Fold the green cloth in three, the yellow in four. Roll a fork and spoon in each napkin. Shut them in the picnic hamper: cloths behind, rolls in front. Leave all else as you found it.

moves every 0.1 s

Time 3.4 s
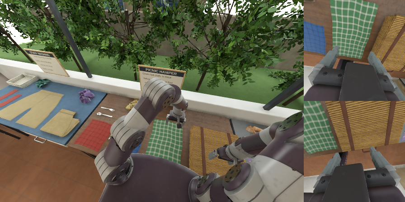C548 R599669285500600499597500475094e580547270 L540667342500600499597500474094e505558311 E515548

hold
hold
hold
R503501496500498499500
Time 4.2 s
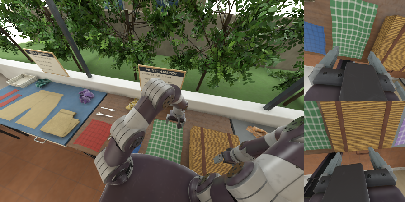C548 R607673281504600500599496487086e584549269 L540667342500600499597500474094e505558310 E515548

R532514481501484494495
R533516478501482494500
R532518477501481495496
R529519476502481495500
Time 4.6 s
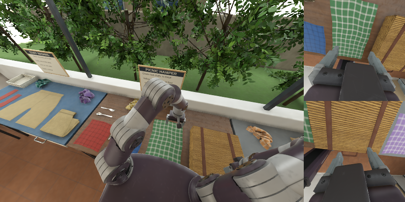C548 R620681273510599504599490513077e597555266 L540667342500600499597500474094e505558310 E515548

R526519475503480495496
R522518475503480495500
R518518475504481494495 L498499499
R513519476505482494500e524521470 Le501502500
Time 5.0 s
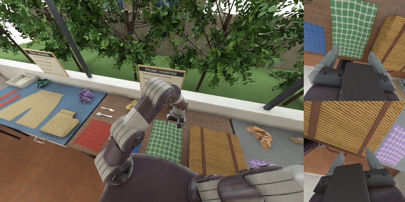C548 R628689263514598513590482539068e610563256 L540667342500600499597500474094e505558310 E515548

R508519477505482495496
R503520479506482495500
R499519482507482494495
R495518483508482494500
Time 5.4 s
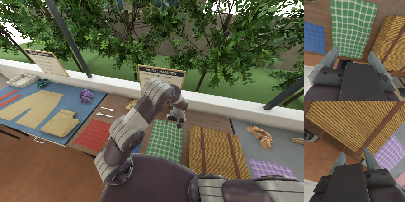C548 R629698255515595526575472559059e618573242 L540667342500600499597500474094e504559311 E515548

R494517484508483494496
R492515485509484493500
R490514487510485492496
R487512490510486492500
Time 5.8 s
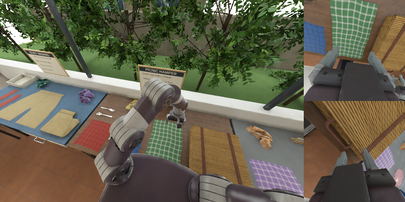C548 R626705250516589543556456570051e620583225 L540667342500600499597500474094e505558311 E515548

R483511492511486492496
R481508495511487491500
R481506496511488490496
R481504498511489489500
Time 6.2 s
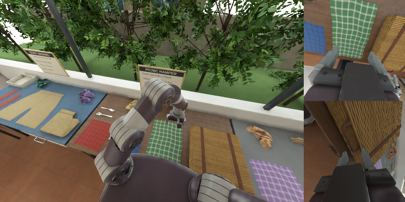C548 R619708248518578560536438570043e616594210 L540667342500600499597500474094e505559311 E515548

R481503500511491489500
R482501501510492491500
R484500501508493493497
R489500501506495495500
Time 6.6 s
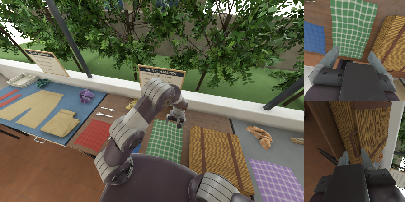C548 R612709248520567572520425564040e610602199 L540667342500600499597500474094e505559311 E515548

R492499502504497496500
R495499501
hold
hold
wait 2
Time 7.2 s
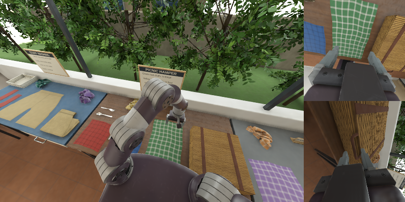C548 R611709248520564574517423562040e608604197 L540667342500600499597500474094e505559311 E515548

hold
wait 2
R499501504
R500505508
R502510513
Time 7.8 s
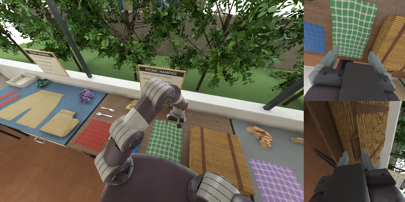C548 R612710251520564574517423562040e609606198 L540667342500600499597500474094e505559311 E515548

R503513515500500500488
R502511514
R501507510
R500503505
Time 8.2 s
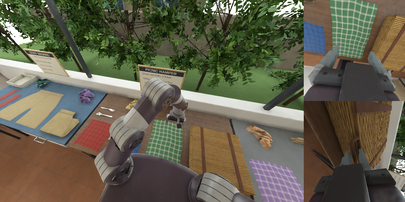C548 R613715256520564574517423562028e613611203 L540667342500600499597500474094e505558311 E515548

hold
hold
R499499500500500500496
hold
R499499500500500500496
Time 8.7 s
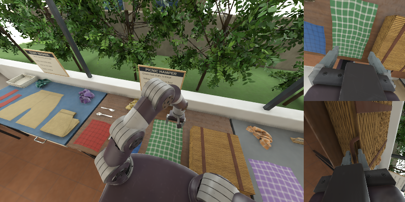C548 R613715256520564574517423562024e613611203 L540667342500600499597500474094e505559311 E515548

hold
R499499500500500500496
hold
R499499500500500499496
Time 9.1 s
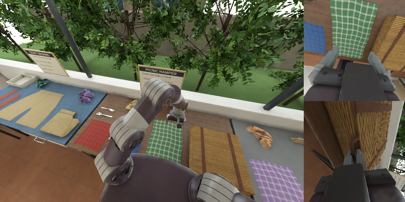C548 R613715256520564574517423562016e613611203 L540667342500600499597500474094e505559311 E515548

hold
R499499500500500500497
hold
R499499500500500500497
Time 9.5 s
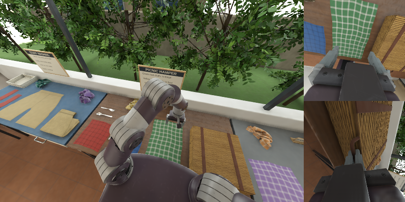C548 R613715256520564574516423562010e613611203 L540667342500600499597500474094e505559311 E515548

hold
hold
hold
R499495500
R499490500
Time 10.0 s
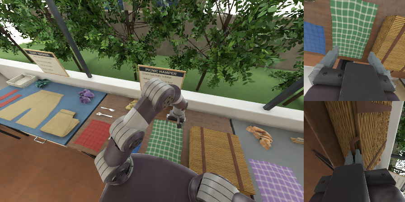C548 R613714256520564574516423562010e613611203 L540667342500600499597500474094e505559311 E515548

R499484501
R500479501
R500481501
R500487501
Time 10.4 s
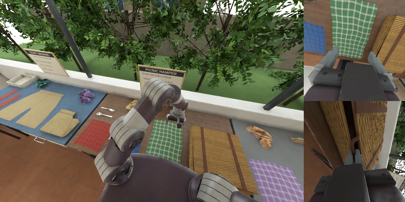C548 R613707256520565574516424563010e613603204 L540667342500600499597500474094e505559311 E515548

R500493501
hold
hold
hold
R500495501
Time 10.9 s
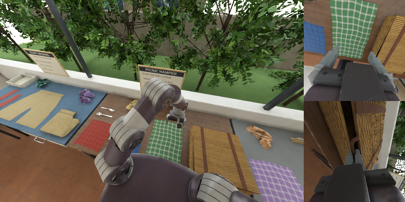C548 R613706256520565574516424562010e613602204 L540667342500600499597500474094e505559311 E515548

R500489501
R500482502500501500500
R501476504
R501469506
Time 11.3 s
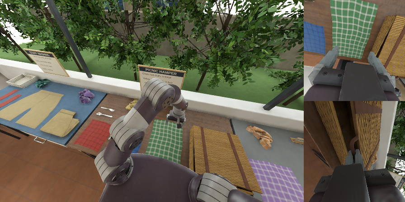C548 R613698257520565573516424563010e613595206 L540667342500600499597500474094e505559311 E515548

R502463507500500500500
R503460510500500500506
R503459511
R504460513
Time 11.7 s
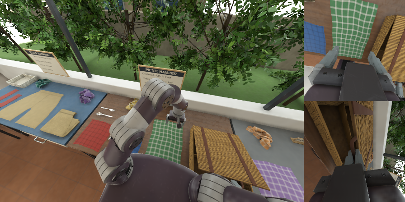C548 R614682261519566573517425564010e610578213 L540667342500600499597500474094e505559311 E515548

R504460515500500500500
R505460517
R505461518
R506462520
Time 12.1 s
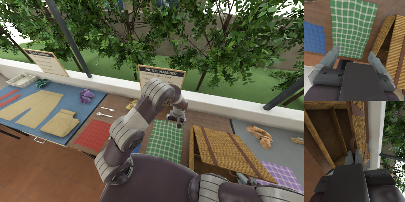C548 R616666268519567572517426565010e604560225 L540667342500600499597500474094e505559311 E515548

R506463521e474467531
R507463523e468471532 Le499501499
R507464524e464474530 Le500499500
R507465526e467476527
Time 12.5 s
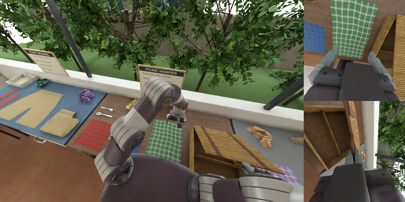C548 R619651277519567571518426565010e592547238 L540667342500600499597500474094e505558311 E515548

R507466527e470479523
R507467528500500500500e470482520
R507468529e471486517
R507470530e475489514
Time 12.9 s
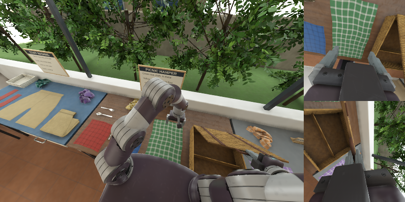C548 R622638289519568571518427566010e579540247 L540667342500600499597500474094e505558311 E515548

R507471531e480491511
R507472532e483493509
R507473534501499500500
R507475535500499500500
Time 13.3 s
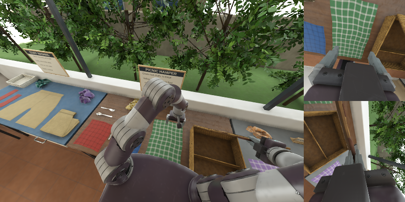C548 R625628302519569570518427566010e571537251 L540667342500600499597500474094e505558311 E515548

R507477535
R507479536
R507480537501499500500
R506482537
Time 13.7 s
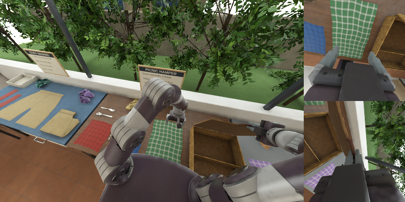C548 R630620317519569570519428567010e570536255 L540667342500600499597500474094e505558311 E515548

R506483537500499500500
R506485537
R506487537
R504489532
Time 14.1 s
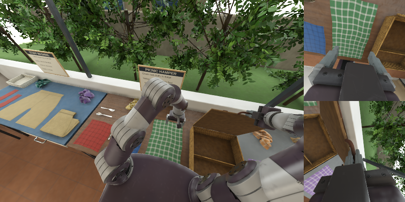C548 R633615332519570569519428567010e573537260 L540667342500600499597500474094e504558311 E515548

R503492526
R502494519
R501495513500499500500
hold
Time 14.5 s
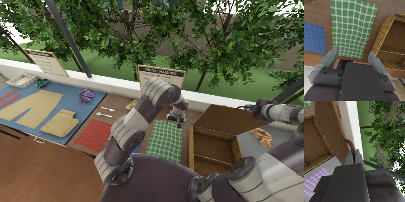C548 R635614339519570569518429567010e576538264 L540667342500600499597500474094e505558310 E515548

R498497502
hold
hold
R498497503
R500497509
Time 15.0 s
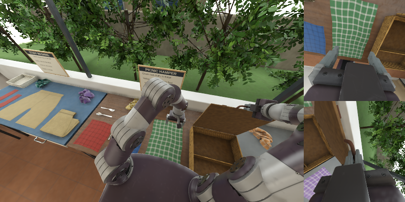C548 R635613340519570569518428567010e576538265 L540667342500600499597500474094e504558310 E515548

R502497518
R505497526500500500500
R507497535
R508498540
